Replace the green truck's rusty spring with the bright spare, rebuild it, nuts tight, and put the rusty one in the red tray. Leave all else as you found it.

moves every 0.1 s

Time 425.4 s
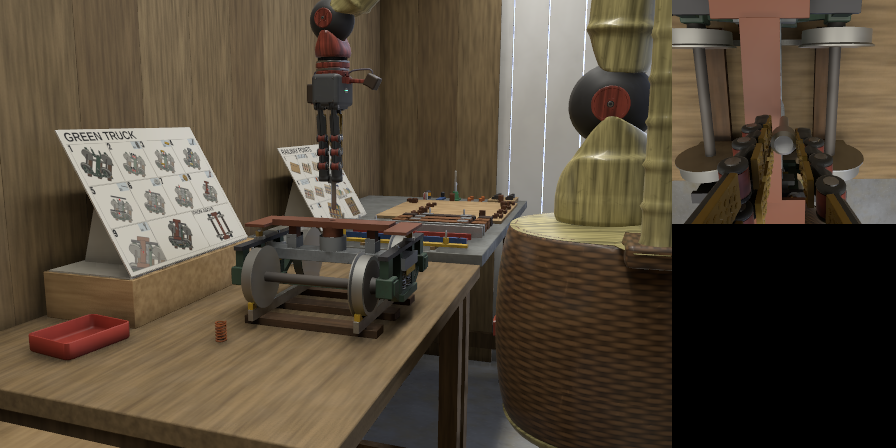C509 R497526552499600501535500594019e577398517

R500504481
R500501494498501500500
hold
hold
hold
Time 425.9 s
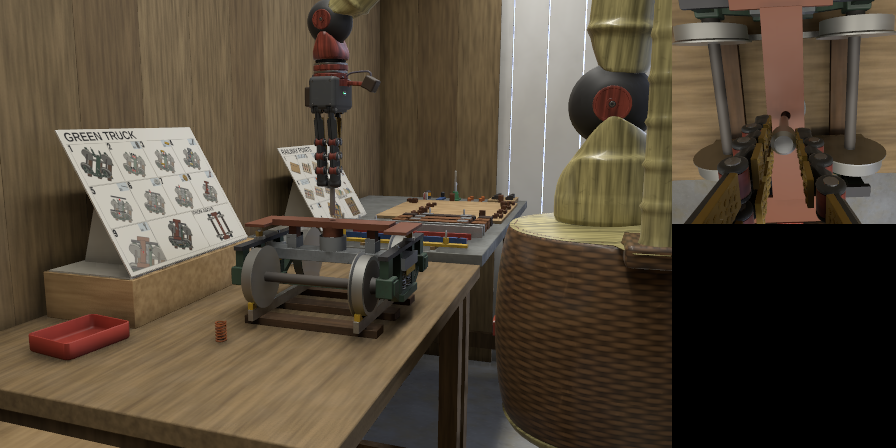C509 R496527547500600499538501593019e577399516

hold
hold
R501499502
hold
hold
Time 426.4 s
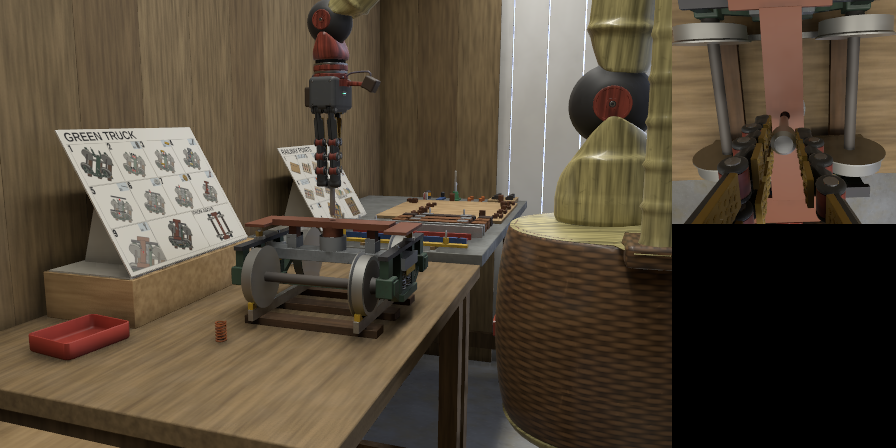C509 R496528548500600499538501593019e577399516

hold
R501499501
R501501501
R501503501
R501505500
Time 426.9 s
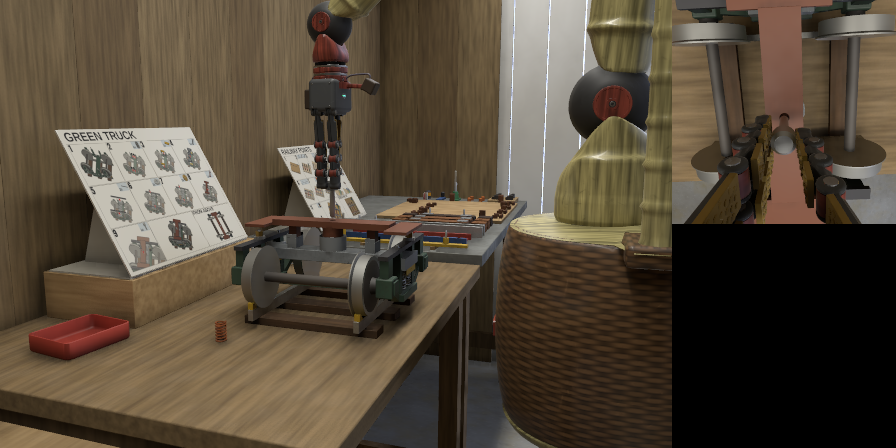C509 R496529548500600499538501593019e576399516

R501505500
R501505500
hold
hold
R502498500
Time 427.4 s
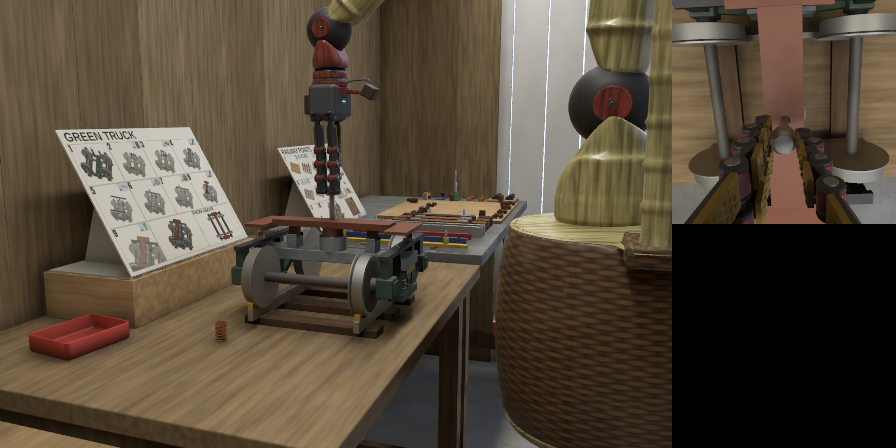C509 R496531548500600499538501593019e575400517

hold
hold
R501507500
R501517500
R501523500
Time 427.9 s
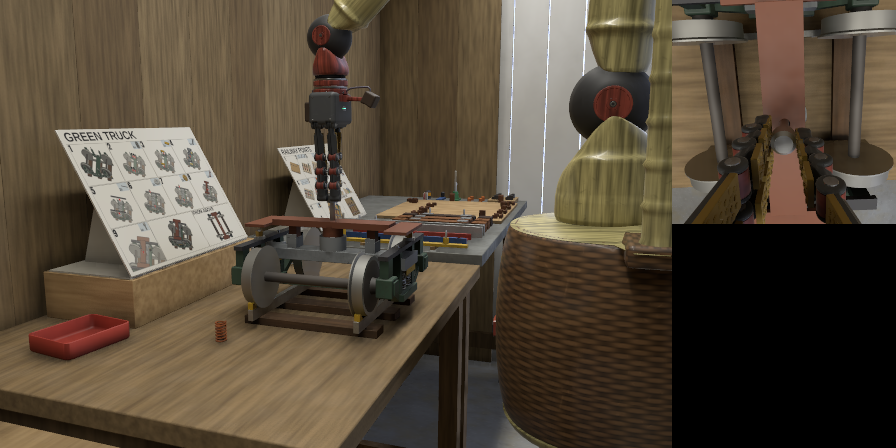C509 R496536548500600499538501593019e573401517

R501521501
R502517500
R502513500
hold
R501501500
